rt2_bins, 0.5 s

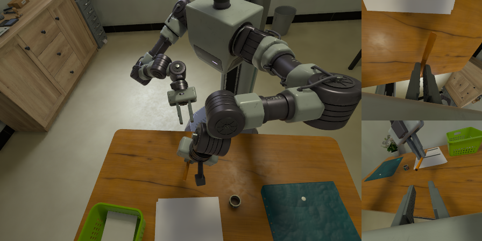R 408 189 856, 48 81 -33, 86 -51 -1, 30. L 499 309 850, 11 -37 -92, 58 -73 36, 9. Camera 640 561 1450, -30 -53 -79, -78 61 -12

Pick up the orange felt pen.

0 144 170 129 127 129 102 181 122 136 130 124 129 162 255
